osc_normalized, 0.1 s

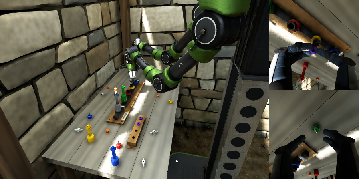R 594 -494 873, 0 1 -100, -58 -81 -1, 48, tips 0 -33 145, 12 32 146, -12 32 147. L 529 -232 914, -3 5 -100, 49 -87 -5, 12, tips 0 15 129, 12 -13 131, -12 -14 131. Base. Camera 176 835 1476, 26 -83 -50, -96 -27 -5

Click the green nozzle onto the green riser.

[0.000, 0.000, 0.000, 0.000, 0.000, 0.000, 0.24, 0.000, 0.000, 0.000, 0.000, 0.000, 0.000, 0.000, 0.000, 0.000, 0.000, 0.000, 0.000, 0.000, 0.000, 0.000, 1.00, 0.000, 0.000, 0.000, 0.000, 0.000, 0.000, 0.000, 0.000, 0.000, 0.000, 0.000, 0.000]
